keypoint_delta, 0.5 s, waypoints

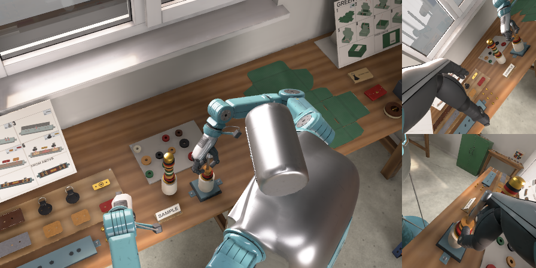R 83 1432 882, 22 94 -26, -83 5 -56, 13, tips 18 27 106, 18 66 108, 7 45 62. L -150 1204 574, 0 100 0, 22 0 -97, 96, tips 15 12 123, 21 -106 124, 4 -106 125. Base. Camera 1558, 3 81 59, 100 -4 0

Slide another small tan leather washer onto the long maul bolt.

R499506502495501499503501504t500501499i500498499m500500500 L500500500 B500500500
